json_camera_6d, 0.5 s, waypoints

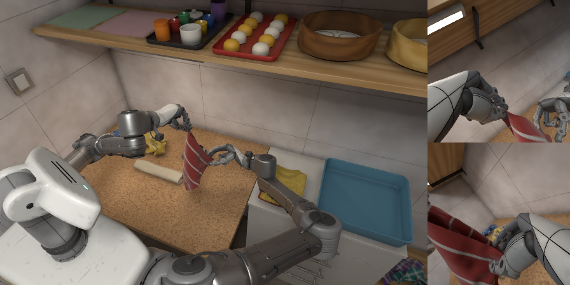R -11 69 1088, -93 33 16, -12 -69 72, 27, tips 15 29 135, 26 73 136, 7 73 135, -11 43 72. L -102 -57 967, 39 42 82, -50 84 -20, 0, tips 17 -45 135, 27 -55 136, 5 -51 135, -11 -46 60. Base. Camera 1806, -5 -72 -69
{"right": {"position": [-0.011, 0.069, 1.088], "rotation": [-0.343, -0.649, -0.679, -0.121, -0.686, 0.717], "gripper": 0.027, "thumb": [0.015, 0.029, 0.135], "index": [0.026, 0.073, 0.136], "middle": [0.007, 0.073, 0.135], "ring": [-0.011, 0.043, 0.072]}, "left": {"position": [-0.102, -0.057, 0.967], "rotation": [0.777, 0.330, -0.536, -0.497, 0.844, -0.201], "gripper": 0.000, "thumb": [0.017, -0.045, 0.135], "index": [0.027, -0.055, 0.136], "middle": [0.005, -0.051, 0.135], "ring": [-0.011, -0.046, 0.060]}, "base": [0.000, 0.000, 0.000]}

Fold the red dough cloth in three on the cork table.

{"right": {"position": [-0.023, 0.076, 1.089], "rotation": [-0.344, -0.649, -0.679, -0.119, -0.687, 0.717], "gripper": 0.028, "thumb": [0.015, 0.029, 0.135], "index": [0.026, 0.073, 0.136], "middle": [0.007, 0.073, 0.135], "ring": [-0.011, 0.043, 0.072]}, "left": {"position": [-0.102, -0.057, 0.967], "rotation": [0.777, 0.331, -0.535, -0.497, 0.844, -0.200], "gripper": 0.000, "thumb": [0.020, -0.065, 0.127], "index": [0.023, -0.043, 0.131], "middle": [0.005, -0.043, 0.131], "ring": [-0.011, -0.045, 0.061]}, "base": [0.000, 0.000, 0.000]}
